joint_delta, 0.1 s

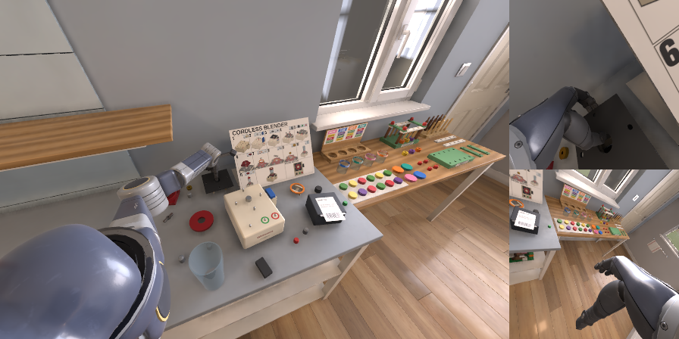R joints 86 83 -49 110 84 -96 19, 401 -376 341, 0 0 -100, 100 0 0, 96, tips 15 -12 123, 21 106 124, 4 106 125, -13 107 122, -28 104 102. L joints 50 71 -84 38 44 -51 51, 631 554 43, 1 0 -100, -65 -76 -1, 46, tips 15 -16 125, 23 -76 126, 6 -76 126, -10 -42 56, -22 -41 51. Torso joints 604. Base. Head 28 39. Camera 110 41 656, 68 37 -64, 48 -88 0

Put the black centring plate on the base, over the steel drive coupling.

R501500501500501500500500 L564525466661446410628485t501482497i500510498m499510498r500500500l500500500 B500500500 E500500
